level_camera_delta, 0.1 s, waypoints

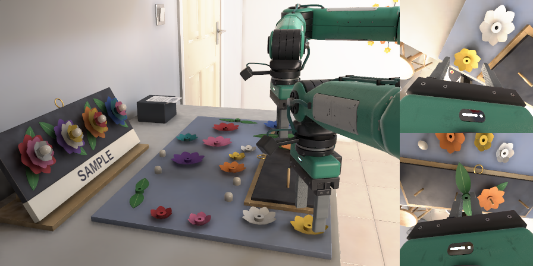R 197 309 903, 0 100 0, -2 0 100, 18. L 193 369 619, 1 100 -1, -11 1 99, 75. Base. Camera 418, -1 33 95, 100 2 0

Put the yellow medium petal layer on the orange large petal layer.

R515502476500482500496 L500501500500501500500 B500500500
